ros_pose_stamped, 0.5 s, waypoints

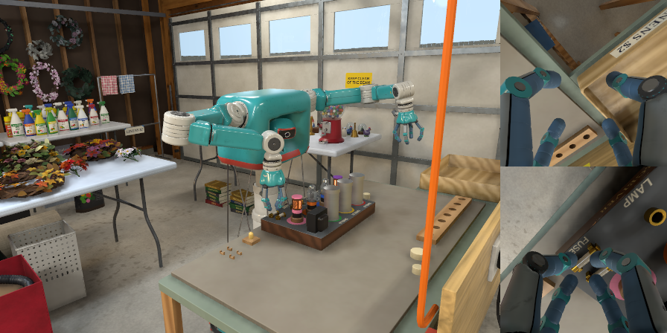R 321 -384 93, 1 0 -100, 100 -4 1, 22, tips 0 -18 123, 18 0 123, 0 18 123, -18 0 123. L 523 340 208, 14 14 -98, -10 99 13, 63, tips 0 38 123, 38 0 123, 0 -38 123, -39 0 123. Base. Camera 995 -1297 546, -62 74 -27, 77 63 -4
right_pose: {position: {x: 0.3214, y: -0.3837, z: 0.0933}, orientation: {x: 0.721, y: 0.693, z: 0.003, w: 0.002}}
right_gripper: {position: 0.0222}
right_thumb: {thumb_x: 0.0000, thumb_y: -0.0180, thumb_z: 0.1229}
right_index: {index_x: 0.0180, index_y: 0.0000, index_z: 0.1233}
right_middle: {middle_x: 0.0000, middle_y: 0.0176, middle_z: 0.1227}
right_ring: {ring_x: -0.0181, ring_y: 0.0000, ring_z: 0.1233}
left_pose: {position: {x: 0.5228, y: 0.3400, z: 0.2080}, orientation: {x: -0.047, y: 0.994, z: 0.067, w: 0.074}}
left_gripper: {position: 0.0634}
left_thumb: {thumb_x: 0.0000, thumb_y: 0.0384, thumb_z: 0.1230}
left_index: {index_x: 0.0383, index_y: 0.0000, index_z: 0.1231}
left_middle: {middle_x: 0.0000, middle_y: -0.0383, middle_z: 0.1229}
left_ring: {ring_x: -0.0386, ring_y: 0.0000, ring_z: 0.1229}
base: {forward: 0.0000, left: 0.0000, turn_left: 0.000}

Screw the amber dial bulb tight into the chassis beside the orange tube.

right_pose: {position: {x: 0.3207, y: -0.4485, z: 0.0968}, orientation: {x: 0.790, y: 0.613, z: 0.002, w: 0.002}}
right_gripper: {position: 0.0330}
right_thumb: {thumb_x: 0.0000, thumb_y: -0.0234, thumb_z: 0.1228}
right_index: {index_x: 0.0241, index_y: 0.0000, index_z: 0.1228}
right_middle: {middle_x: 0.0000, middle_y: 0.0235, middle_z: 0.1227}
right_ring: {ring_x: -0.0242, ring_y: 0.0000, ring_z: 0.1227}
left_pose: {position: {x: 0.5227, y: 0.3400, z: 0.2080}, orientation: {x: -0.047, y: 0.994, z: 0.067, w: 0.073}}
left_gripper: {position: 0.0638}
left_thumb: {thumb_x: 0.0000, thumb_y: 0.0381, thumb_z: 0.1227}
left_index: {index_x: 0.0378, index_y: 0.0000, index_z: 0.1226}
left_middle: {middle_x: 0.0000, middle_y: -0.0390, middle_z: 0.1229}
left_ring: {ring_x: -0.0383, ring_y: 0.0000, ring_z: 0.1230}
base: {forward: -0.0001, left: 0.0000, turn_left: 0.000}
